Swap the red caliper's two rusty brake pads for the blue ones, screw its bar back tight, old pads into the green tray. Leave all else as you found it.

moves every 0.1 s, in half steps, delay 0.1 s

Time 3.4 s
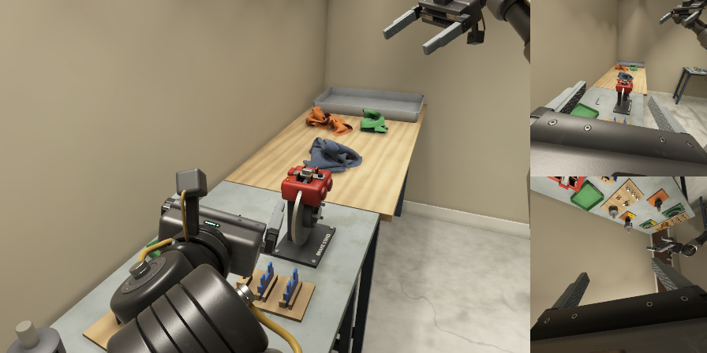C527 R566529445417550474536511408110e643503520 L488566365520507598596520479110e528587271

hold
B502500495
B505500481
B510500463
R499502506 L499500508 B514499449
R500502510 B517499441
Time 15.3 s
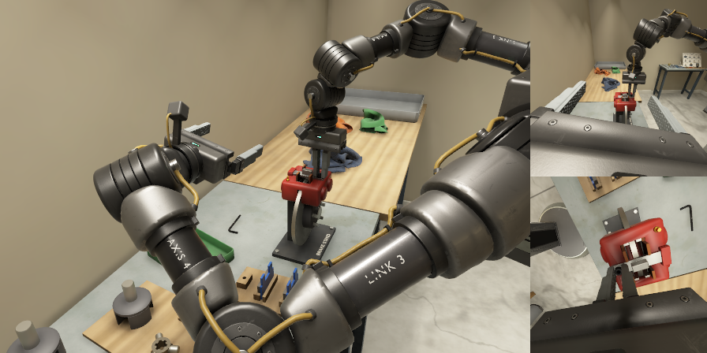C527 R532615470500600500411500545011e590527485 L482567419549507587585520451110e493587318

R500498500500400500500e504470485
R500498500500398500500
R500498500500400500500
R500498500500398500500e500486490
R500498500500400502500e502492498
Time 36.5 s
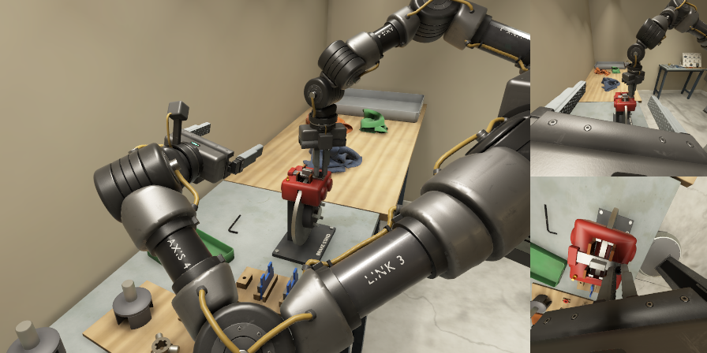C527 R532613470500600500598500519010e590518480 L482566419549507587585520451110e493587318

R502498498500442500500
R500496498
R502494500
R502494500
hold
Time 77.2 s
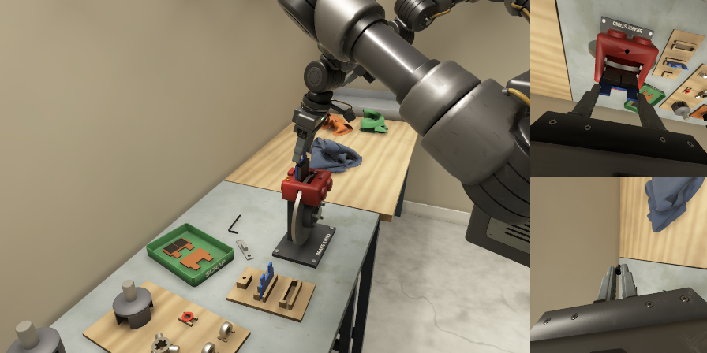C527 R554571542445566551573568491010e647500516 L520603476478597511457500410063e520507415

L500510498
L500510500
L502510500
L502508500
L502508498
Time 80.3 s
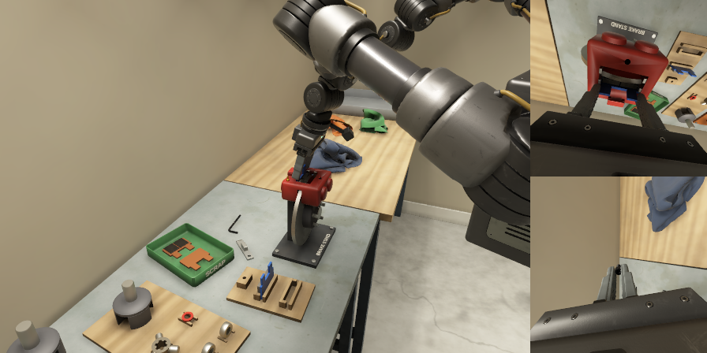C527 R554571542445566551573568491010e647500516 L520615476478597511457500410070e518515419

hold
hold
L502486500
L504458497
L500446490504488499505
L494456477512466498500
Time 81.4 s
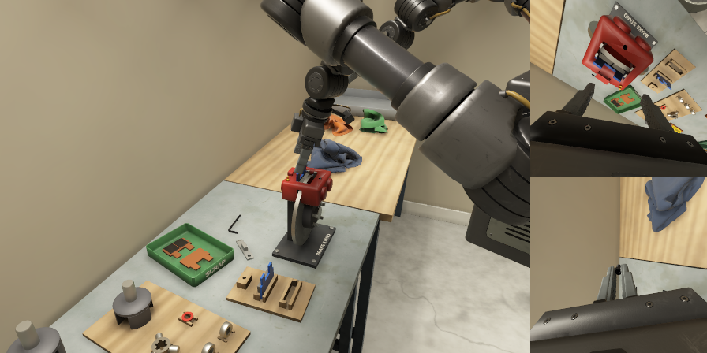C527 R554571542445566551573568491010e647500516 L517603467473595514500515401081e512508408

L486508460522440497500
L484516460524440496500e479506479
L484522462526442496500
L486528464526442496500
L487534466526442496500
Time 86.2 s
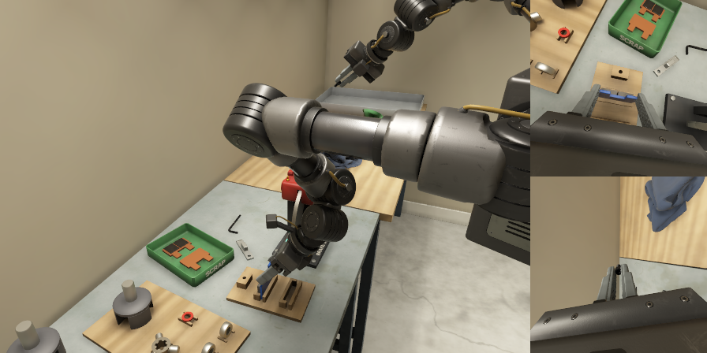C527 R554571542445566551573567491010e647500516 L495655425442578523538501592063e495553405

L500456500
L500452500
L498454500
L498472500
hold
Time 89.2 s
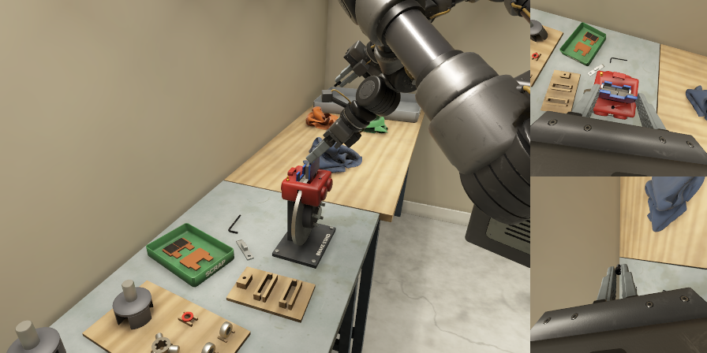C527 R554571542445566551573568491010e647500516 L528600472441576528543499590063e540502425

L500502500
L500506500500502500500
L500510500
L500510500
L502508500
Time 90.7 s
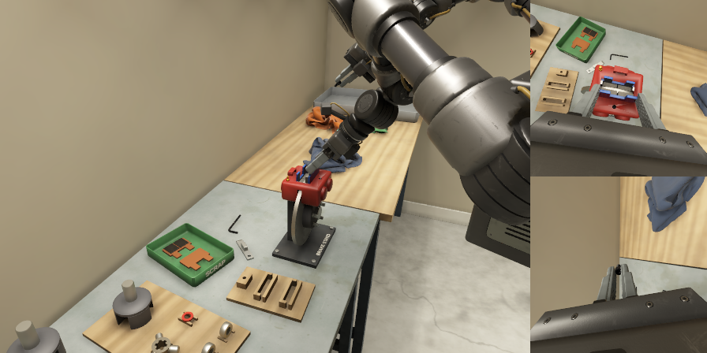C527 R554571542445566551573568491010e647500516 L528608472441576529544500590063e540508428

L502510500
L502510500
L500510500
L500510500502500500500
L500510500
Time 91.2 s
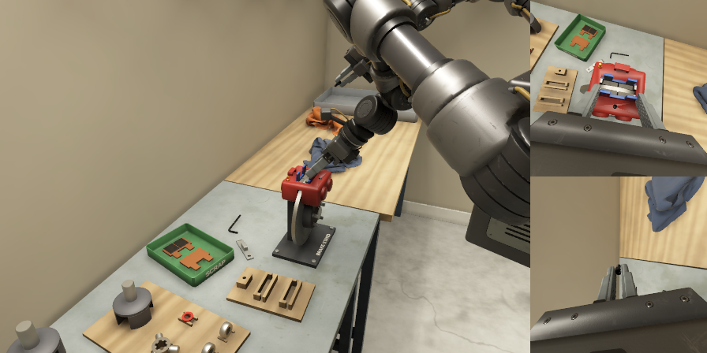C527 R554571542445566551573568491010e647500516 L528612472441576529544500590063e540511430

L502510500
L502508500
L500508500
L500508500
L502506500
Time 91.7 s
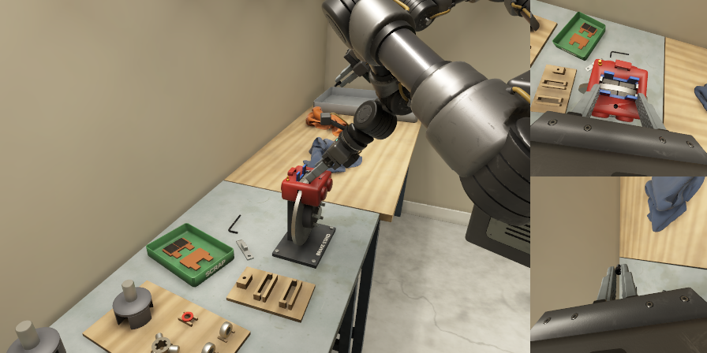C527 R554571542445566551573568491010e647500516 L528614472441575529544499590063e539513431

L500498500500500500500
hold
hold
hold
hold
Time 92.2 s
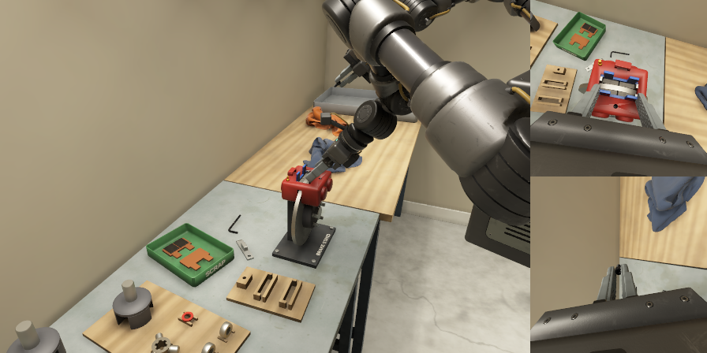C527 R554572542445566551573567491010e647500516 L528614472441576529543500590063e540513431

hold
L500500500500500500513
hold
hold
hold
hold
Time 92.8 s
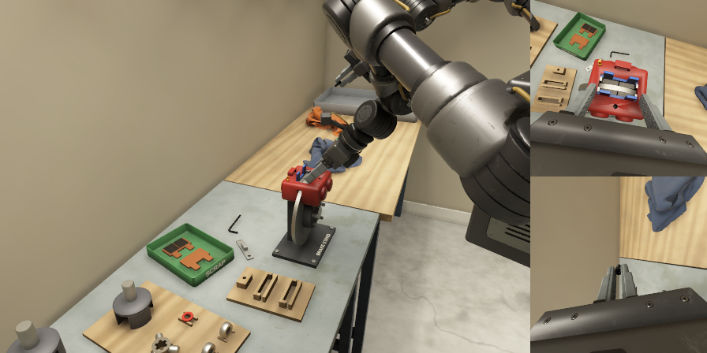C527 R554571542445566551573568491010e647500516 L528614472441575529543500590076e540513431

L502482498
L504456497500500500460
L483450507500504500460
L445466521500512500460
L414484534502516500466
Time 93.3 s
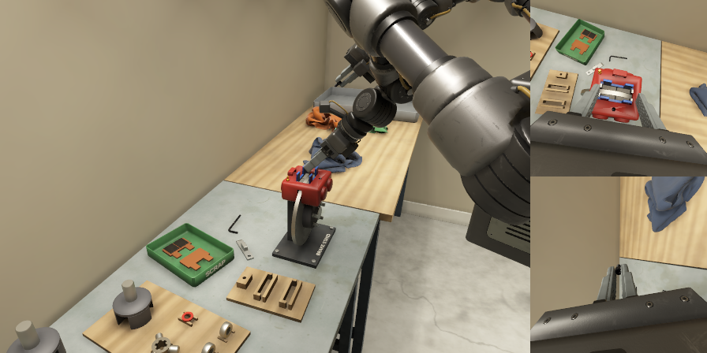C527 R554571542445566551573568491010e647500516 L525606474442575530546500589057e538508428

L399496538502518500500e397528451
L396504536500520500500e386548445
L395508530500520500500e396552441
L396516520502520502500e401558436
L398524510502520502500e413556435
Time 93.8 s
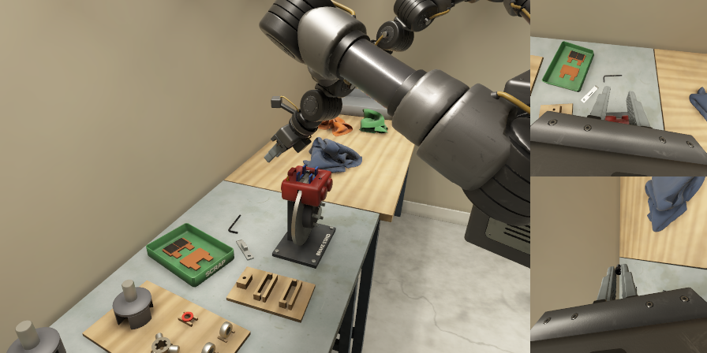C527 R554572542445566551573567491010e647500516 L497606483448575540560499580030e513515414

L401536499502520500500e422558431
L404544493502520500500e428564428
L412556483502522502500e434574427
L423566474502522502500e442578424
L450578465502524500500e452576428
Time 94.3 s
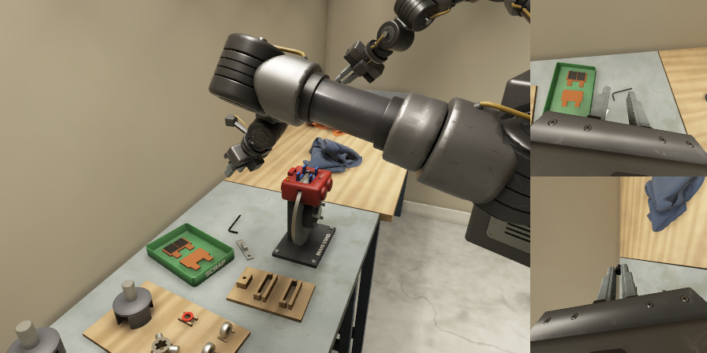C527 R554572542445566551573567491010e647500516 L472618480456575550574500567030e492532395

L482588460502526500500e461580431
L514592459500524502500e473574445
L543588461502520502500
L557586463502520500500e488568459
L559582464500518500500e492572463
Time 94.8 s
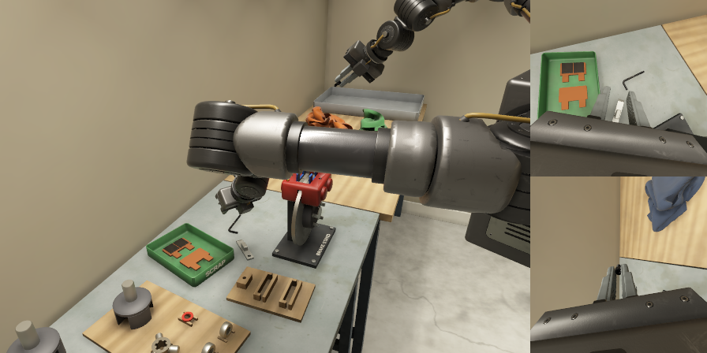C527 R554571542445566551573567491010e647500516 L473642470467574558587500550030e483551380

L543574477500514500500e499558482
L521566495502508500500
L509546503
L503518504500502500500
hold
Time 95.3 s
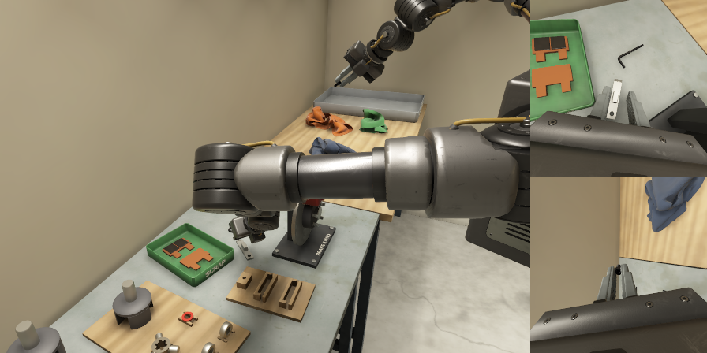C527 R554572542445566551573567491010e647500516 L480658467472574561591500542030e483566376

hold
hold
hold
L495520507500500500492
L492536513
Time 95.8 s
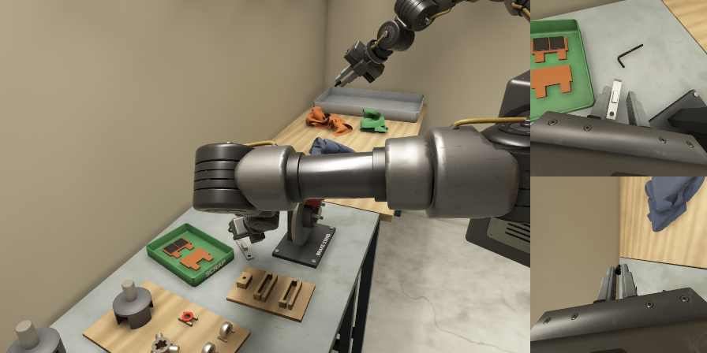C527 R554571542445566551573568491010e647500516 L480658467472574561591500542030e483566376

L494534513
L495526507
L499522504
L500520502
L498512502
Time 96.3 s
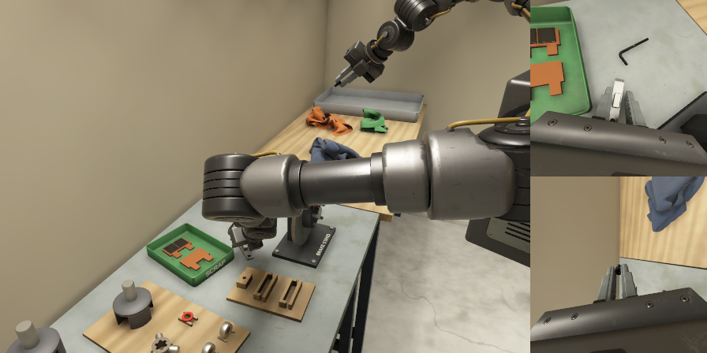C527 R554571542445566551573568491010e647500516 L479667469472574561591500541022e486573380

hold
hold
L502498498500500500478
hold
L500500500
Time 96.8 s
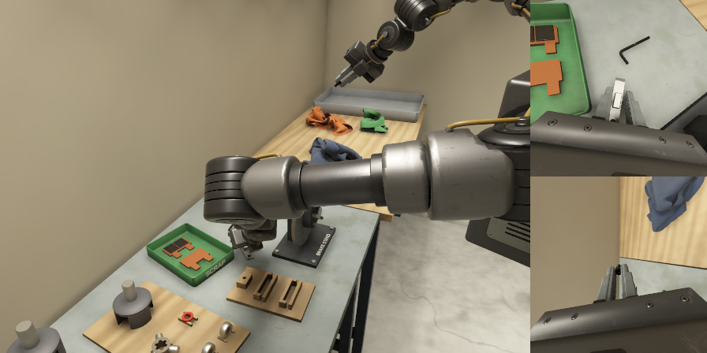C527 R554571542445566551573568491010e647500516 L479668469472574561591500541017e486574380

hold
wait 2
L500496500
L500478500
L500456500
L500446500
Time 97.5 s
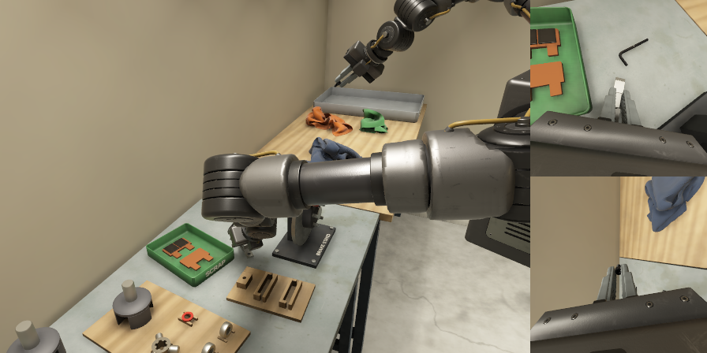C527 R554572542445566551573567491010e647500516 L479665470472574561591500541011e486573379

L502450500e491460493
L500470500
hold
hold
hold
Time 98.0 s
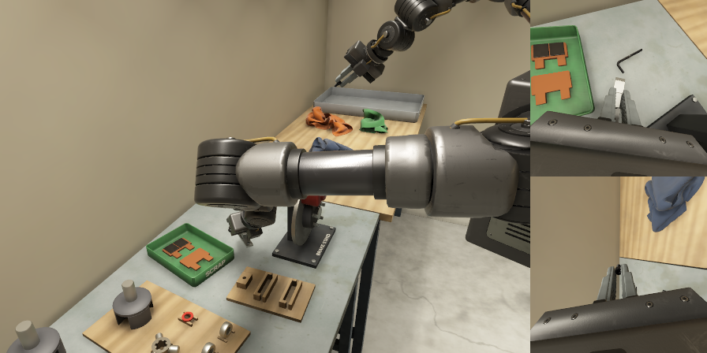C527 R554571542445566551573568491010e647500516 L479657469472574561591500542011e484565378

L480470513500494500500
L460440527500488500500
L447422537500484500500
L445416539500482500500
L455408537500480500500
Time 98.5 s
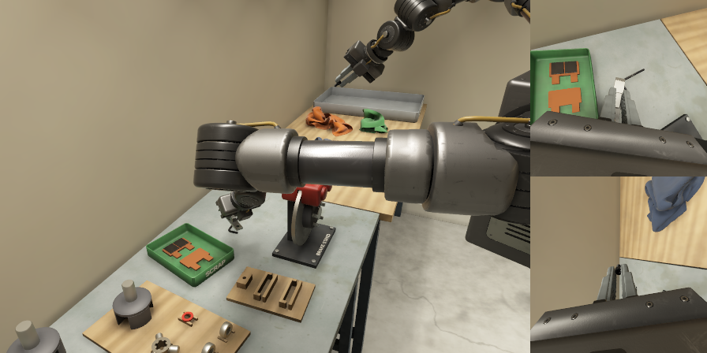C527 R554571542445566551573568491010e647500516 L469644475467574559587500550011e484560381

L469402537500478500500e514442538
L497402533500478500500e519438542
L523400529500478500500e523436543
L546406523498480500500
L564414518498480500500
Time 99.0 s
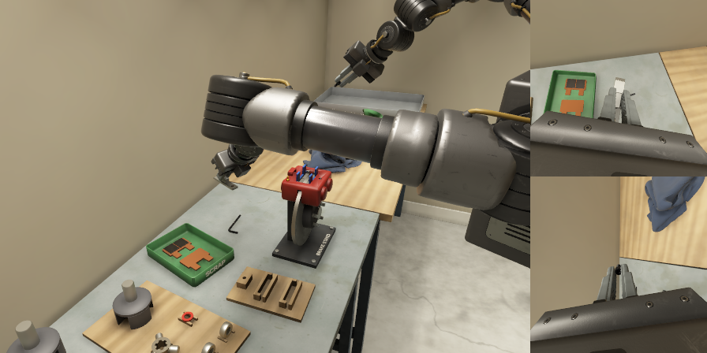C527 R554572542445566551573567491010e647500516 L467618484456574551575499566011e488544390

L575422513500480500500
L582432507500482502500
L591446498498482500500e552448559
L597462489498480500500e564436561
L602480478500480500500e579426563
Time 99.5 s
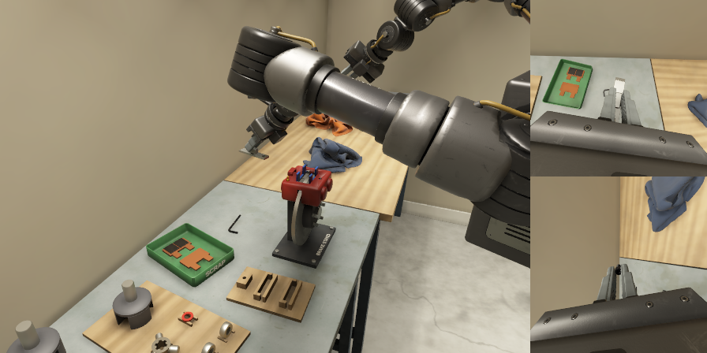C527 R554571542446566551573567491010e647500516 L489599486448574542562499578011e498530404

L603498470500480500500e591428563
L601514462498480500500e601434561
L597524459498482500500e606446558
L589528460498484498500e605460552
L577534464498486498500e598474547
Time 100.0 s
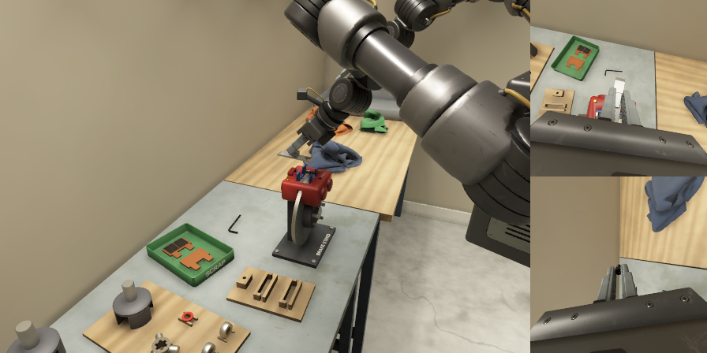C527 R554571542445566551573568491010e647500516 L516601478441573533548499588011e523512420

L547540477498490498500e573496537
L521544489e539514526
L503530495e510516513
Le501508504
L500500498
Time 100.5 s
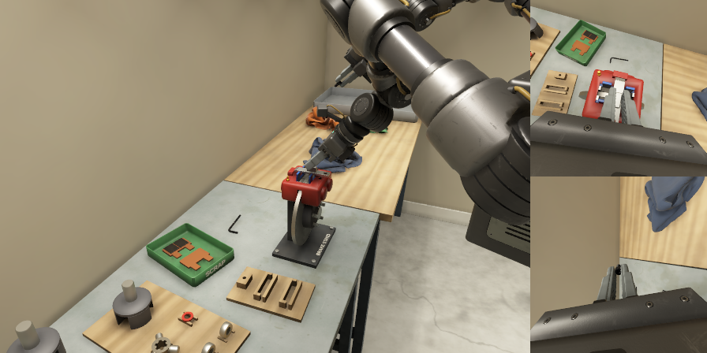C527 R554572542445566551573568491010e647500516 L524610474439574528542500591011e538511429

hold
hold
hold
L500502500
L500506500500500502500
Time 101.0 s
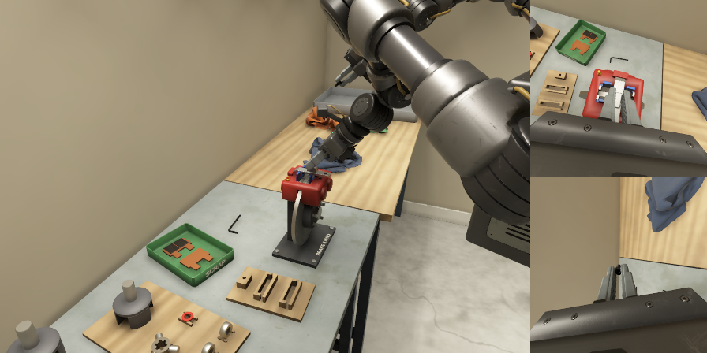C527 R554571542445566551573568491010e647500516 L525609474440574529542500591011e538511429

L502510500
L502510502
L502510502
L500510500
L500510498
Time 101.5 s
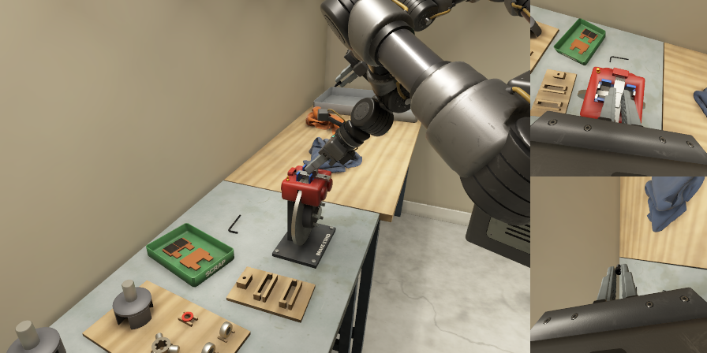C527 R554571542445566551573568491010e647500516 L525612474439574529543500591011e539513431

L500500498
hold
hold
hold
hold
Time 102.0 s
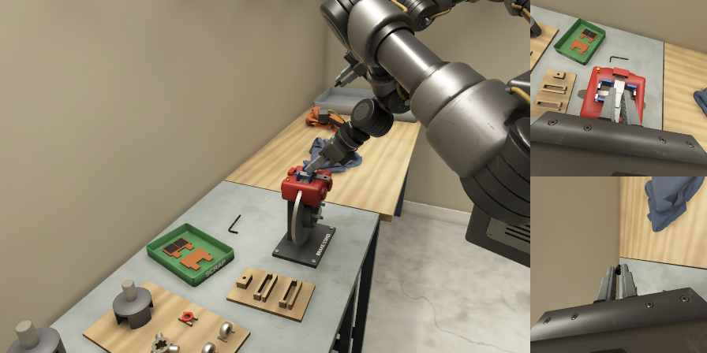C527 R554571542445566551573568491010e647500516 L525612474439574529543500591011e539513431

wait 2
L498500498
hold
L494500501
L490500504
L488500504
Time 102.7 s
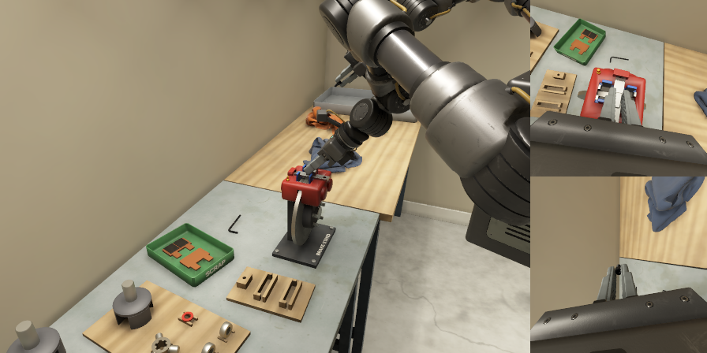C527 R554571542445566551573568491010e647500516 L524612474439574529542500591011e538513431

L488500504
L488500504
L490500504
L492500503
L500500500
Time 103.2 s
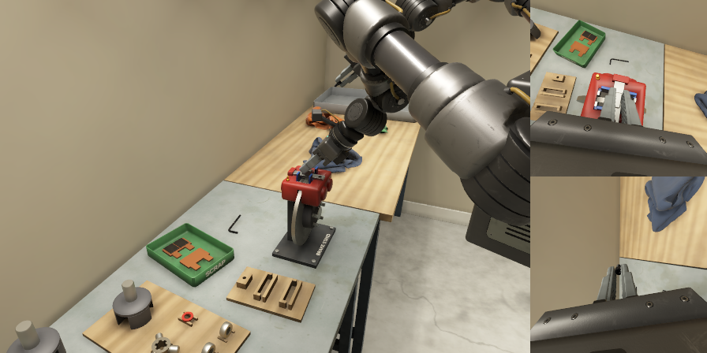C527 R554571542445566551573568491010e647500516 L521612475439574529543500591011e536514430

hold
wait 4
L500500500500500500510
L500500500500500500508
hold
hold
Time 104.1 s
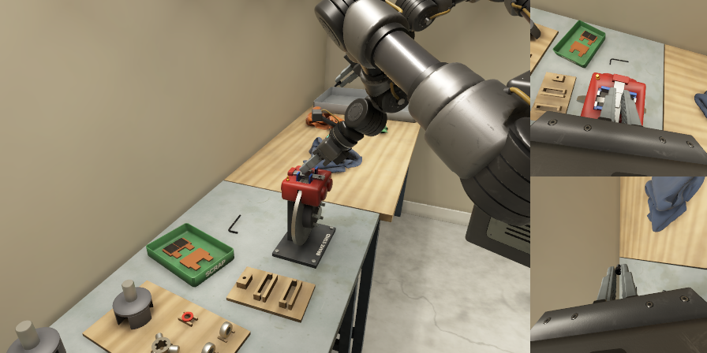C527 R554571542445566551573568491010e647500516 L521612475439574529542500591011e536514430

hold
hold
L500498500
L502484500
R499502494500498498500 L502466498
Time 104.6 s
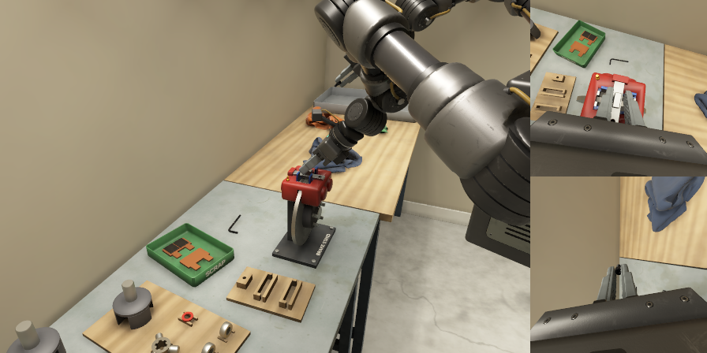C527 R554571542445566551573568491010e647500516 L522612475439574529542500591019e536514430

R491514467496492490500 L498450490
R478528435491484479500 L493444481500502500500
R470536412488480474500 L465462457500506502500
R465540402485476470500 L435484435503510504500e439472445
R465542402485476468500 L422496427503512504500e425482435
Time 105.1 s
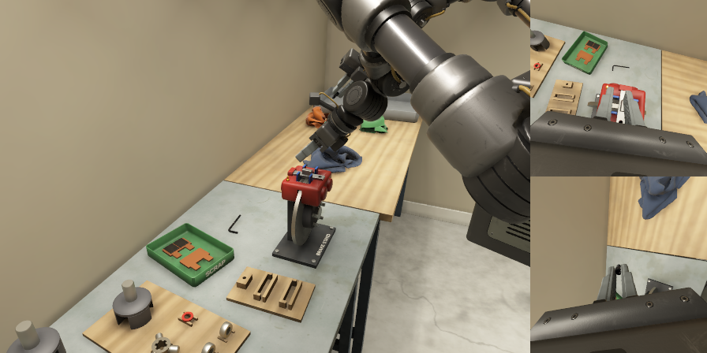C527 R550578528451577540584555496010e640499513 L517601469439573531545500589019e532504422

R466542400485476468500 L419498423503512504500e418490426
R471542403487476470500 L422498425503510504500e416496418
R473540403487476472500 L424496425503510504500e404512404
R473540403486476472500 L424498425503510504500e393528383
R471540403485476470500 L421500423503512504500e398538364
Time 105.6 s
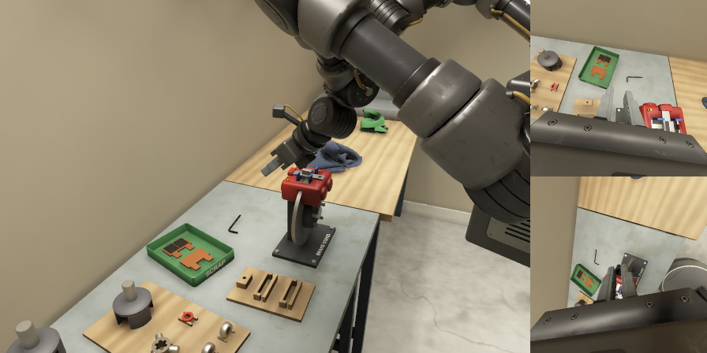C527 R541589501469593520595529512010e620501502 L496600448440570539555500584019e509503400

R469540404485476470500 L421500423503512504500e402558341
R471538405487478470500 L426498427503510504500e412578325
R474538409487478472500 L433496434503508506500e433586328
R478536421488480476500 L445496448503508504500e463574356
R488540449491486483500 L469498470e485546415
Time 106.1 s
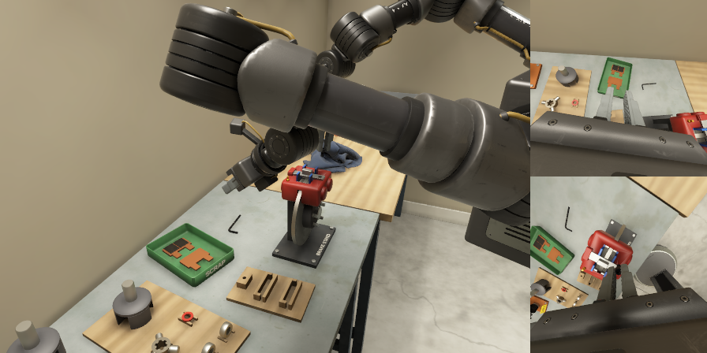C527 R533600475495600504595504531010e599508485 L476600428442567547562500578019e485520357

R497540478 L493498493500502502500
R502526500498498498500
hold
hold
hold
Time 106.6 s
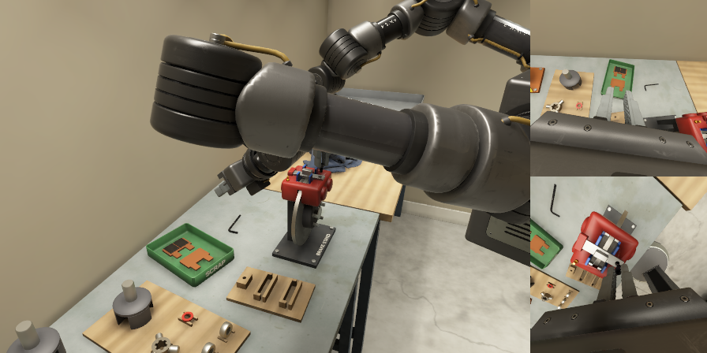C527 R533607471501600500594499535010e592515479 L474599427442566548564500577019e483526346

L497500496
hold
R500502502
R500506502
R500510500500500502500
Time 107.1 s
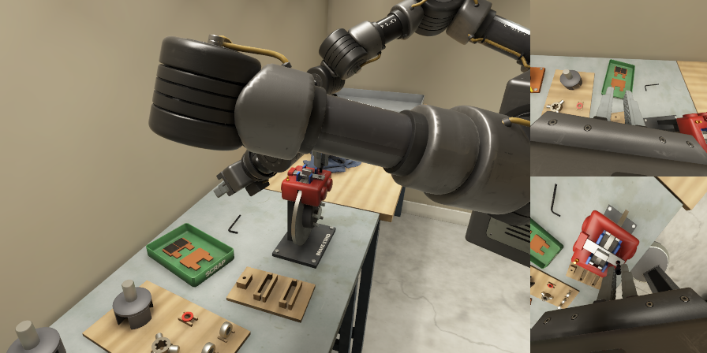C527 R532607470501600500594499535010e592515479 L473599426442566548564500577019e483526346

R500512498
R500512498
R500512500
R500510500
R500510500
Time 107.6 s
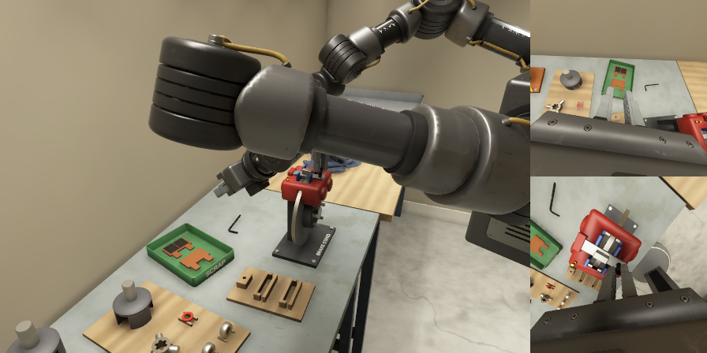C527 R532611470500600500594500535010e591516480 L473599426442566548564500577019e483526346

R500510500
R500512500
R500512500
R500500500
hold
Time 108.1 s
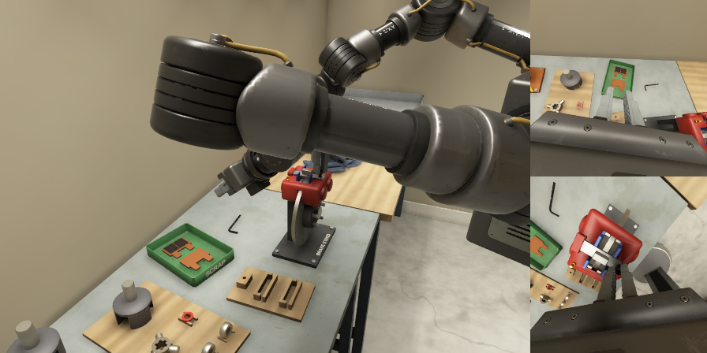C527 R532612470499600501594500535010e591518480 L474599426442566548564500577019e483526346

hold
hold
hold
hold
hold
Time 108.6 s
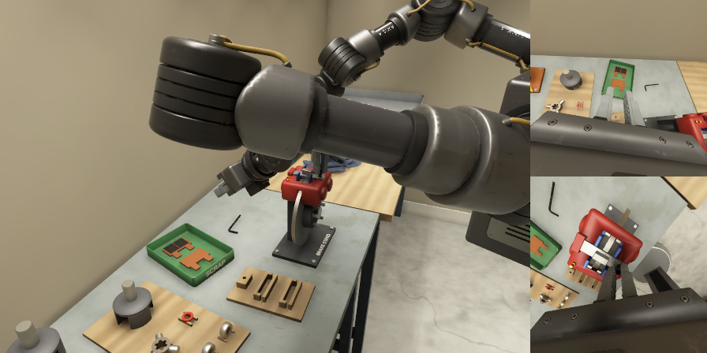C527 R532612470500600500594500535010e591518480 L473599426442566548564500577019e483526346

R502498502
R502500502
R502504500
R502510500
R502512500
R500512500
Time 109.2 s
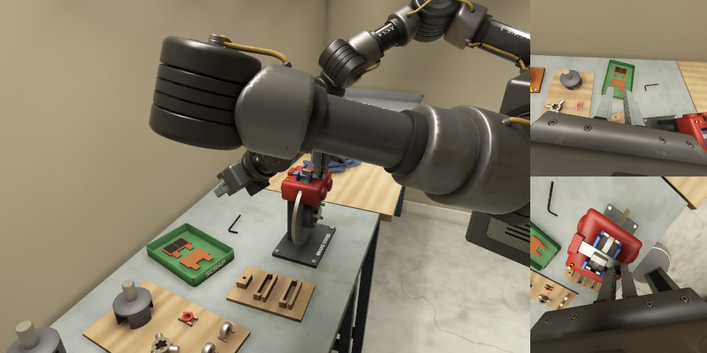C527 R532613470500600500594500535011e591518480 L473599426442566548564500577019e483526346

R500500500
hold
hold
hold
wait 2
R500500500500544500500
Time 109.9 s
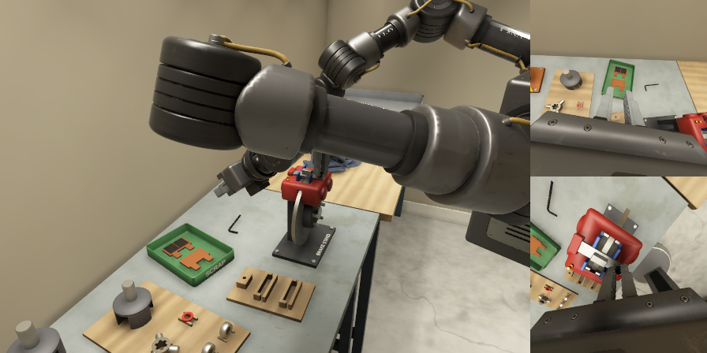C527 R532613470500600500594500535010e591518480 L473599426442566548564500577019e483526346

R500500500500588500500
R500500500500602500500
R500500500500604502500
R500500500498602502500
R500500500498604502500
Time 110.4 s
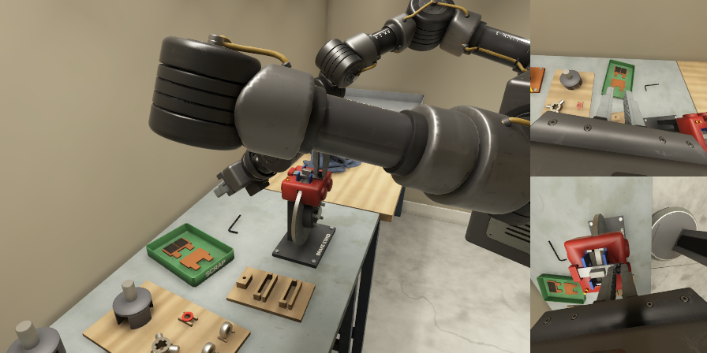C527 R532613470500600501590501457010e590523483 L473599426442566548564500577019e483526346

R500500500500604500500e499516506
R500500500500604500500
R500500500500604500500e500502500
R500500500500604502500e502494500
R500500500500602502500e502498502
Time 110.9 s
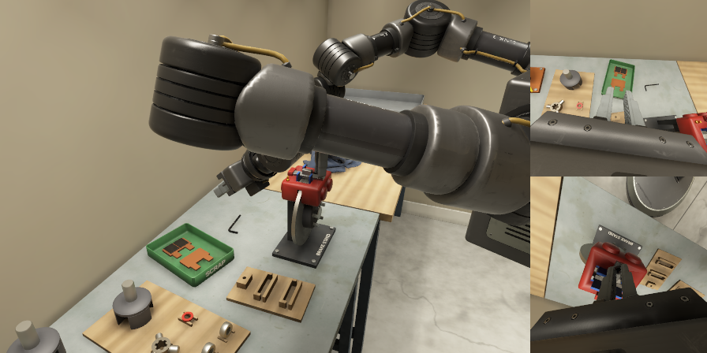C527 R532614470500600500514500401010e590527485 L473599426442566548564500577019e483526346

R500500500498598500500e500498500
R500500500500574500500
R500500500500548500500
R500500500500536500500
R500500500500534500500e502496500
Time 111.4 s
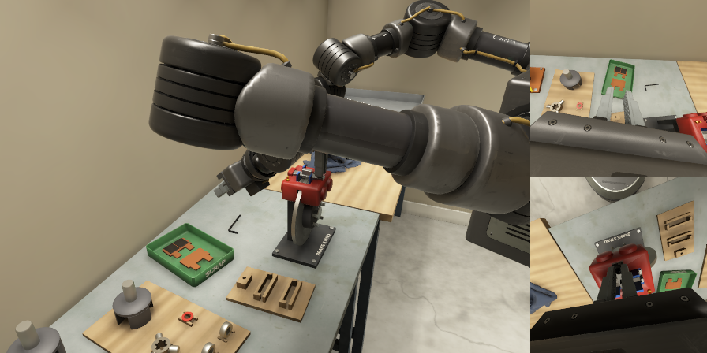C527 R532614470500600500447500415010e590528485 L473599426442566548564500577019e483526346

R500500500500534502500e502490498
R500500500500534500500
R500500500500534500500
R500500500500534500500e502496500
R500500500500534500500
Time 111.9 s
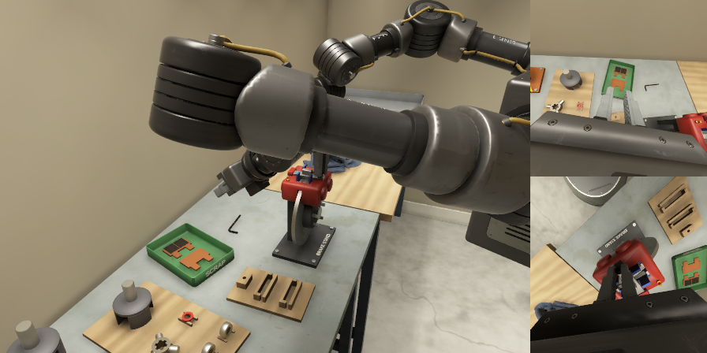C527 R532614470500600501423500437010e590528485 L473599426442566548564500577019e483526346

R500500500500534500500e502496500
R500500500500534500500
R500500500500538500500
R500500500500562502500e500502502
R500500500500584502500e502498502
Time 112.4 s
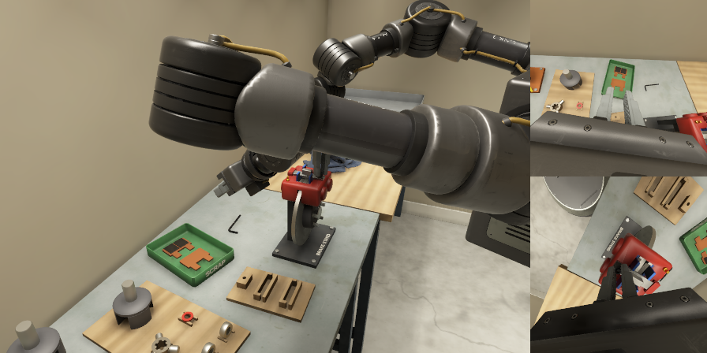C527 R532614470500600501405500469010e590527485 L473599426442566548564500577019e483526346

R500500498500574500500e502498500
R500500498498550500500
R500500498498536500500
R500500500500534500500e502496500
R500500500500534500500e501488496
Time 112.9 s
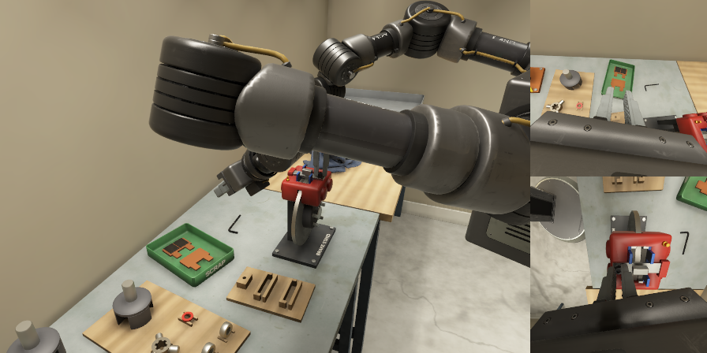C527 R532614470500600500403500523010e590528485 L473599426442566548564500577019e483526346

R500500500500538500500
R500500500500562502500e500502502
R500500500500588502500e500504502
R500500500500600500500e502498500
R500500500498604500500e500498500
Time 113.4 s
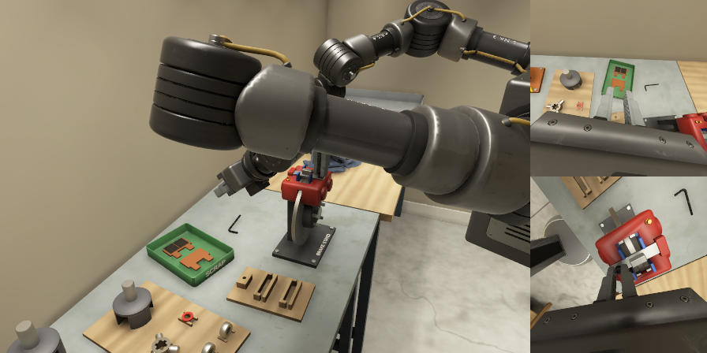C527 R532614470500600501433499574010e590527485 L473599426442566548564500577019e483526346

R500500500500604502500e500502502
R500500500500604502500e500502502
R500500500498602500500e501506504
R500500500498596500500
R500500500500560502500
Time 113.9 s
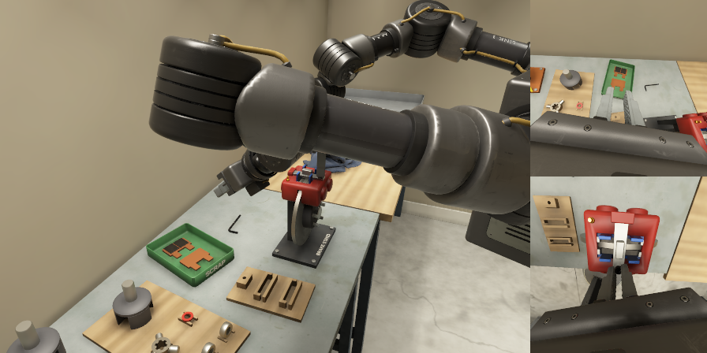C527 R532614470500600500523500597010e590528485 L473599426442566548564500577019e483526346

R500500500500522502500
hold
R500500500500500500500
hold
R500500500500500500510
R500500500500500500506
